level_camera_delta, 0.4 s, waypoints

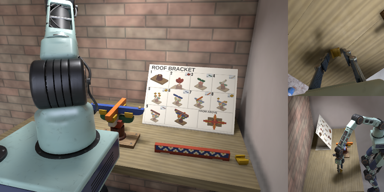R -396 479 976, 0 100 -1, 73 0 -69, 54. Base. Camera 524, 0 35 94, 100 0 0

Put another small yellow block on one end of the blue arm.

R499518500500500500500 B500500500
